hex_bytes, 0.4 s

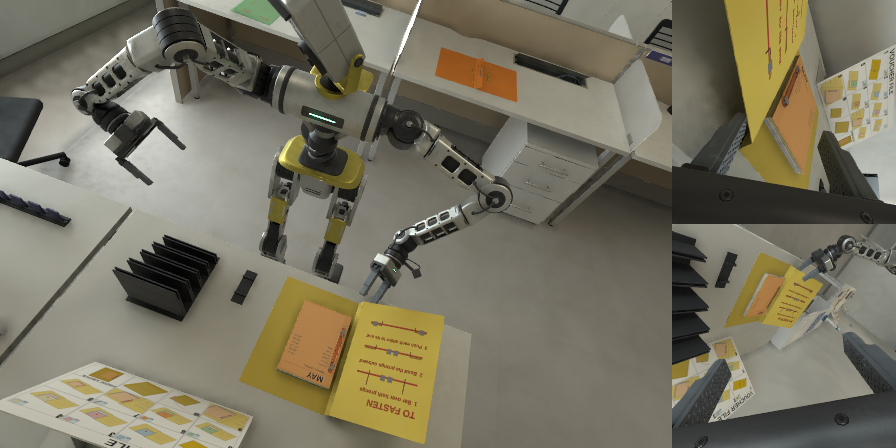R -300 730 656, 79 46 -41, 61 -58 54, 110. L 275 1001 468, -51 35 -79, -58 -81 2, 70. Base. Camera 1064, 14 80 58, 98 -17 0

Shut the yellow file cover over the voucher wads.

80080080080080080000074389F7F9800806B945D6800800800
